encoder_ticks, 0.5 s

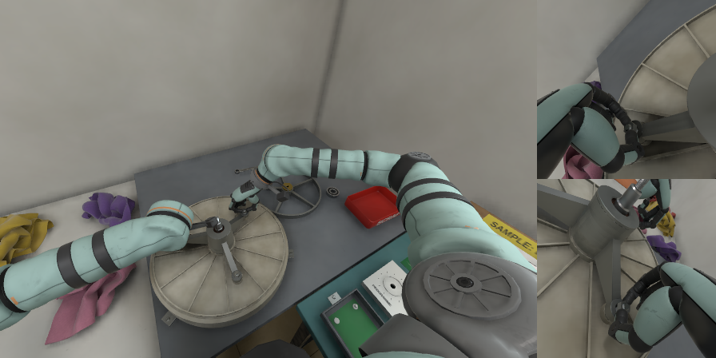R joints 56 66 -59 103 109 -58 -12, 477 -190 67, -1 -2 -100, 37 93 -2, 2, tips 15 28 90, 15 48 91, 6 36 56. L joints 71 26 -71 102 73 -117 133, 475 -5 68, -1 0 -100, -99 -15 1, 2, tips 15 -28 90, 16 -49 92, 5 -37 55. Torso joints 276. Base. Head -30 38. Camera 116 -43 560, 62 -39 -68, -49 -87 5
2685,2795,1378,3215,3286,1391,1906,2,15,28,90,15,48,91,6,36,56,2859,2340,1240,3208,2874,721,3566,2,15,-28,90,16,-49,92,5,-37,55,276,0,0,2048,1711,2482

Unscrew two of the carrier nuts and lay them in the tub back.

2688,2774,1392,3167,3398,1328,1751,8,15,23,90,15,52,92,6,36,57,2857,2301,1249,3178,2930,601,3717,8,14,-23,91,16,-53,92,5,-37,56,276,0,0,2048,1710,2482
